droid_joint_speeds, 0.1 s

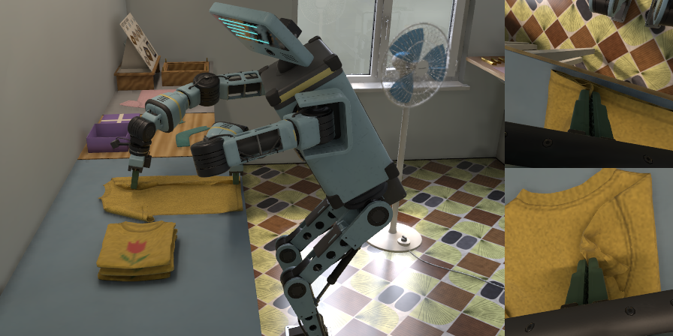R joints 120 -5 -111 47 95 -68 53, 658 15 24, 20 0 -98, 1 -100 0, 2. L joints 113 24 -103 133 -113 65 -69, 306 -2 23, 0 -33 -94, 2 94 -33, 3. Torso joints 360. Base. Camera 355 1797 853, -6 -92 -40, -100 6 0

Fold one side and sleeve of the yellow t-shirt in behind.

[0.00, -0.03, 0.01, -0.03, 0.00, -0.01, -0.01, 1.00, -0.02, 0.08, -0.01, 0.06, -0.04, -0.03, -0.02, 1.00, 0.000, 0.000, 0.000, 0.00]
